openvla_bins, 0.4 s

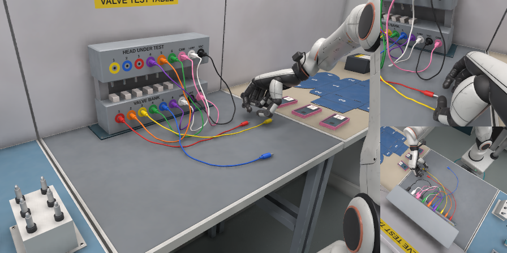R 217 -40 1038, -40 91 11, -62 -36 70, 9, tips 24 45 154, 25 88 157, 8 62 105, -14 57 94, -31 55 85. Base. Camera 1312, 1 -89 -45

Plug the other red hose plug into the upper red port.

103 154 123 128 126 127 3 128 132 128 129 124 129 128 128 128 128 128 128 128 128 128 128 128 128
